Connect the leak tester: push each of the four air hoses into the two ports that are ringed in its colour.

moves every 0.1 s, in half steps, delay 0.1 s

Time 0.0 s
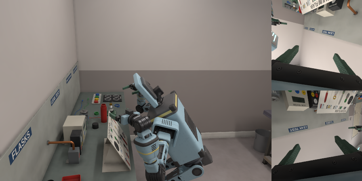C519 R486651678428507431569510429110e519718746 L478633531439508579421497439110e531704487

hold
R500496500 L500498500
R500488500e510486510 L502490499e498490501
R502478499e518472516 L503478501e498480501
R503468501e520464515 L503468501e500470500
R503462501e519456514 L502460499e500462500
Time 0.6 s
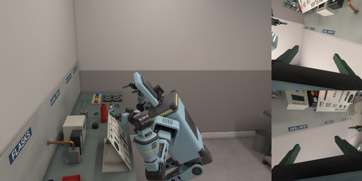C519 R486648678428507431569511429110e521715748 L478630531439507579421497439110e531701487

R500452500501500502500e516448513 L500452500e502452499
R500444500e511440512 L500444500501500502500e505444497
R502448499e508446509 L500448500e505450497
R500458500e511456505 L502458499e502456499
R500458500e512458504 L502458499e503458501
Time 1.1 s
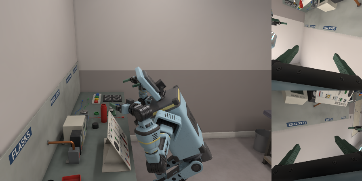C519 R486634678428507431569511429110e524700751 L478616531439507579421497439110e532688486

R501456502e512456504 L500458500e503456501
R503452501e512452504 L501452502e504452499
R502452499e512452504 L503452501e504452499
R502454499e515452504 L502454499e504452499
R500454500e517454503 L502456499e504454499
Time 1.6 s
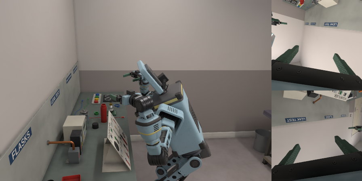C519 R487621678428507431569511429110e527687752 L479603531439507579421496439110e533676486

R500456500499500503500e517456503 L502456499498500501500e504456499
R503458501e516460502 L502458499e504458499
R503460501500500500500e514460500 L500460500501500502500e507460500
R502458499e517456500 L501458502e507460500
R500462500e522458500 L503462501e507460500
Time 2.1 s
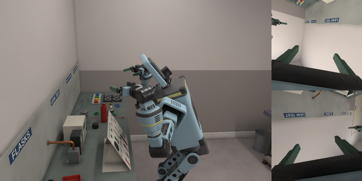C519 R487609678428506431569512429110e532675752 L479591531439506579421496439110e534664486

R500460500e522458500 L502460499e509456499
R500460500e523456499 L500460500e512454499
R500462500e528458498 L500462500e513456498
R498466501e532460498 L497466499e514458500
R497474502e537466497 L494472502499500498500e514462500
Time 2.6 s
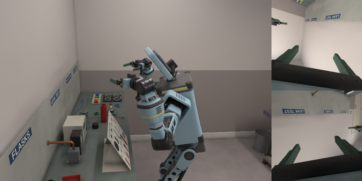C519 R487598677428506431569512429110e538663752 L480581531439506579421496439110e537652486

R494490502501500497500e534478496 L491486501e513472501
R491500501e522488500 L491496501499500496500e507486500
R491506501501500497500 L491504501e504498499
hold
hold
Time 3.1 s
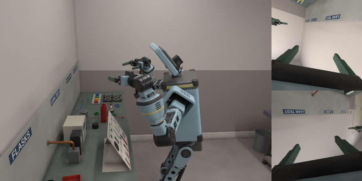C519 R485597678428508431570510429110e545659751 L477579532440508579420498440110e540646486

L504494499
hold
hold
L501496502
L503494505503504501500
L504494509506506501500
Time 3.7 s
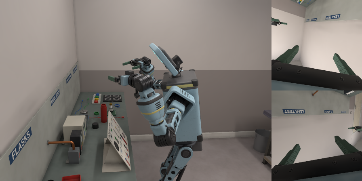C519 R485597678428508431570511429110e545658752 L477578532440508579420497440110e540646486

L505494514507508500500
L505490518508512502500
L506486520511514502500
L505486521514516500500
L506482523516518499500
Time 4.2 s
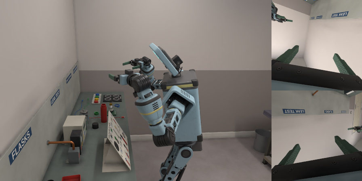C519 R485597678428508431570511429110e545658752 L478576536447501585415501447110e539646486

L506480523519520499500e494498502
L509476523522520497500e498502501
L507474522525520495500e497504502
L505470518528522495500e492502503
L500470514530524494500e489504505
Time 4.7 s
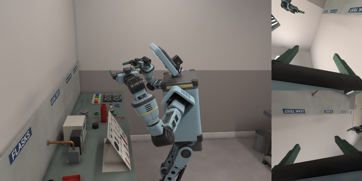C519 R486596678428508431570511429110e545658752 L480570542463486592407512465110e538646487

L497468509533522492500e489502505
L493464504537520490500e489500505
L486468500538520484500e489504505
L479464495541520482500e489502505
L471468489541520479500e489502505
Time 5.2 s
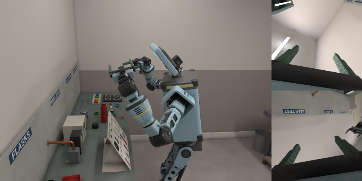C519 R485597678428508431570511429110e545658752 L479562544479459589405528491110e535647488

L459474482544518475500e489502505
L447480478545516470500e489502505
L435486476542512466500e487500506
L424498474542512462500e486500507
L414510474541510457500e490502507
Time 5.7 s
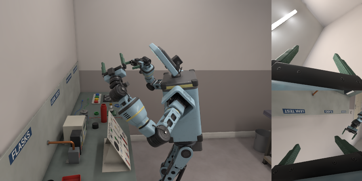C519 R486596678428508431570511429110e544658752 L466555539478432569416549522110e532647489

L403526474540510451500e487500506
L399540479538508450500e489502505
L392560487537508444500e487502506
L393572493533508441500e490500507
L395588499529508439500e490500507
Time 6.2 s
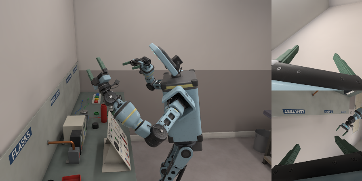C519 R485597678428508431570511429110e544658752 L439564533449427546447568551110e528647491

L400606505525510437500e487498506
L409622516522510437500e489502505
L420630525521510435500
L434638535517514433500
L449644539516516434500e492494506
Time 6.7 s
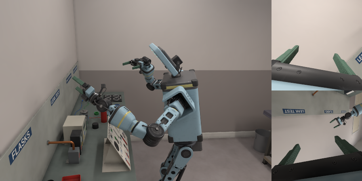C519 R485597678428508431570511429110e544658752 L413593536418457538495571570110e525648493

L462640547512516436500e483508514
L467636573503520437500
L475614580499522442500
L488582564501520448500
L499556537503516452500
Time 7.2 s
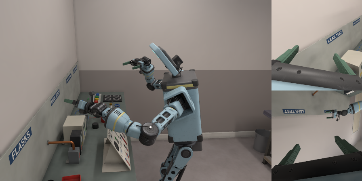C519 R485597678428508431570511429110e545658752 L402630552414505551546553571110e518649498

L506544527505514453500
L513538530504516456500
L520532533502518460500
L525526534503518462500
L530522533502518464500
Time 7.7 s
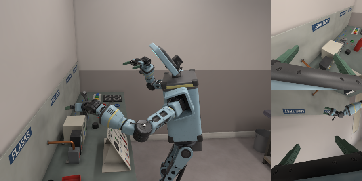C519 R486596678428508431570511429110e545658752 L404642562432536564573525563110e511648505

L533516531502520467500
L535510527500520468500e477498523
L535506527501520470500e480498523
L536504524502518474500
L536496521501518477500
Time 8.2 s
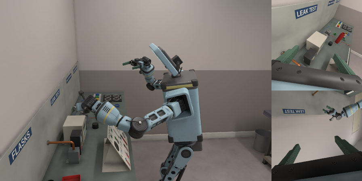C519 R485597678428508431570511429110e544658752 L413647570459552575587499549110e505647511

L534500518500518478500
L530496516500518483500
L528496513500516486500
L527494511500514486500
L523496509499510488500
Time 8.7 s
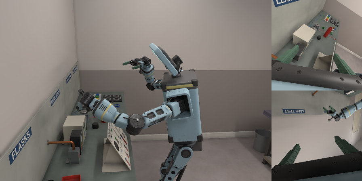C519 R485596678428508431570511429110e544658752 L422646575482557580592482534110e501645515

L519496506499510491500
L515496504500508493500
L511496505501506494500
L507498503
L503498501499502498500
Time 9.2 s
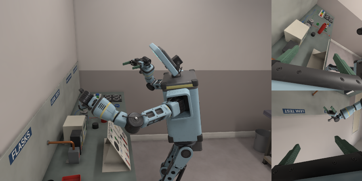C519 R486596678428508431570511429110e544658752 L427645577493558581593474526110e499643517

L502500499
hold
hold
L500500500500500500460
L504504502499500498460
L509510506498502497460
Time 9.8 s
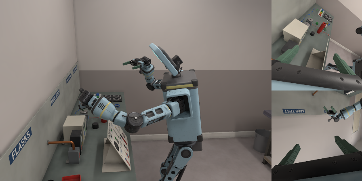C519 R486596678428508431570511429110e544658752 L427645577495559581593474525109e499643517

L518520512494506492460
L527530518492510488465
L537540526490512485500
L545548530487516480500
L550554534485518478500
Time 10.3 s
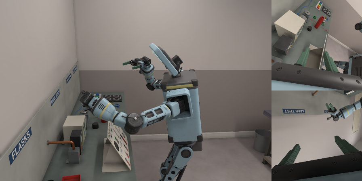C519 R486596678428508431570511429110e544658752 L433651581505563577592467521045e499645518

L548556535484520480500
L545558530485520481500
L540556526487516485500
L532550519489512488500
L525540515493510490500
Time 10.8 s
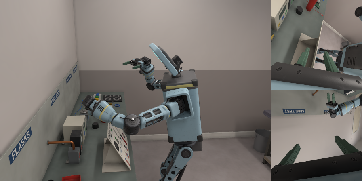C519 R486596678428508431570511429110e544658752 L445667589529570565588453512045e497650523

L514530510496506493500
L505520504
L501508502500502500500
hold
L500500500
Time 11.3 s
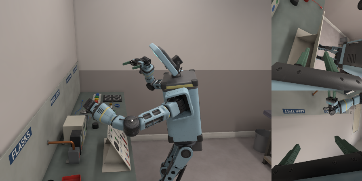C519 R486596678428508431570511429110e544658752 L449674591536571561586449509045e496653525

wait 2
L503504501
L507510500
L512520499
L514528500
L517532500
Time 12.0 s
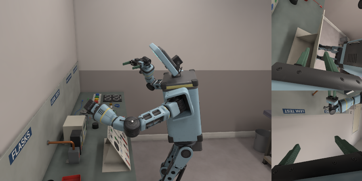C519 R486596678428508431570511429110e544658752 L450676592536571561586449508045e497654524

L520532501498498501500
L520532501
L517530500
L513522501
L508514502e505500494
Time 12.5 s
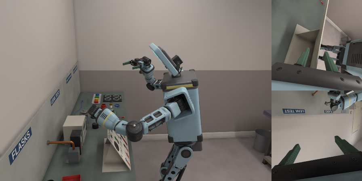C519 R486596678428508431570511429110e544658752 L455685592535572560586450510045e501659520

hold
hold
L500502500
hold
L500500500500500500460
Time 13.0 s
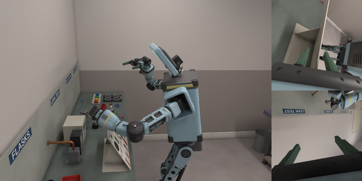C519 R486597678428508431570511429110e545658752 L457686592535572560586450510045e502659519

L500500500500500500460
L500500500500500500462
hold
hold
hold
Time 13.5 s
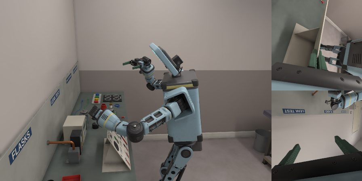C519 R486596678428508431570511429110e545658752 L457686592535572560586450509003e502659519

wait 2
L502496499
L502488499
L503478498
L507472496
L508472494501500497500
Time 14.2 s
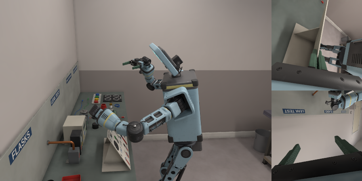C519 R485596678428508431570511429110e545658752 L457684592535572560586450510003e502658519

L507472496
L504478495
L504484495
R500500500
hold
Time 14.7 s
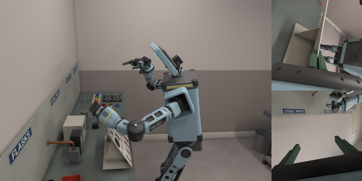C519 R485596678428508431570511429110e545658752 L459678590536571560586449510003e503656517

hold
hold
B499502500
B497507500
B495512500
B494516500
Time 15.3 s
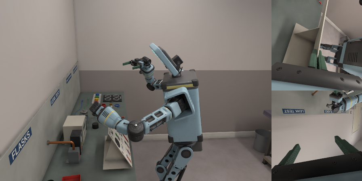C519 R486596677428507431570511429110e545658750 L459678589536572560586449510003e503656516

B492520500
B491524500
B489528500
B488531500
B487533500
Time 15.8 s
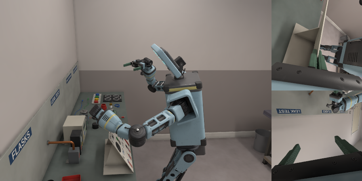C519 R488596663428508431570511429110e547658738 L462678575536571560586449510003e505656504

B486535500
B485536500
B485537500
B486537500
B486537500
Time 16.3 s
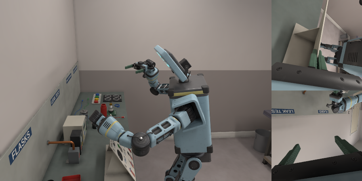C519 R493596642428508431570511429110e551658718 L466678554535571560586449510003e509656483

B486536500
L500498500 B486534500
B487532500
B489529500
B490526500
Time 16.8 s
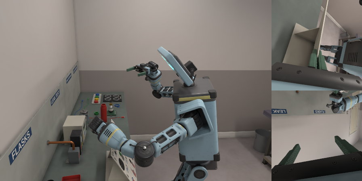C519 R496596622428508431570511429110e555658697 L470678534535571560586449509003e513656463

B491522500
B493518500
B494514500
B496509500
B498505500
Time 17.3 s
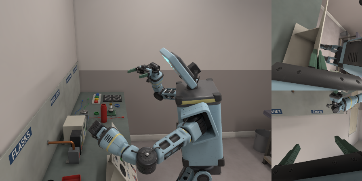C519 R498596611428508431570511429110e557658685 L472678523535571560586449509003e515656451

hold
hold
hold
hold
hold
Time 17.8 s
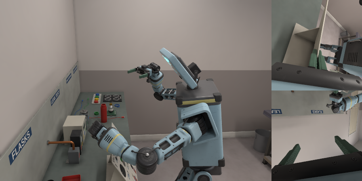C519 R498596611428508431570511429110e558658684 L472678523536571560586449510003e515656450

L502504496
L503508493
L504516492
L506522491
L506526491
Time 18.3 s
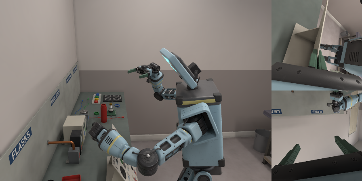C519 R498596610428508431570511429110e558658684 L472681522535571560586450509003e516657449

L504524492
L503520493
L502516496
hold
L502504499
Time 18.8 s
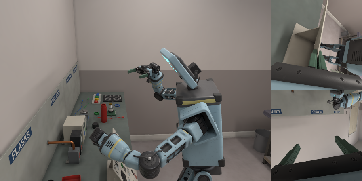C519 R499596610428508431570511429110e558658684 L473686520535571560586450509003e518659447

hold
hold
L499500498
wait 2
L500500500
hold
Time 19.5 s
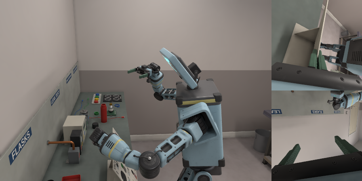C519 R498596610428508431570511429110e558658684 L473686520535571560586450509003e519659447

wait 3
L500498500499500498540
L500500500500500500540
L500500500500500500537
hold
hold
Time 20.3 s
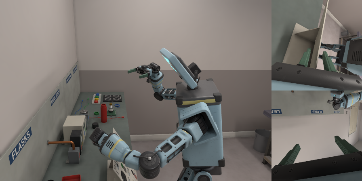C519 R498596610428508431570511429110e558658684 L473686520535571560586450509044e519659447

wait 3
L496496501
L491488501
L483470500
L478454503500500500489
L478440515499498506500
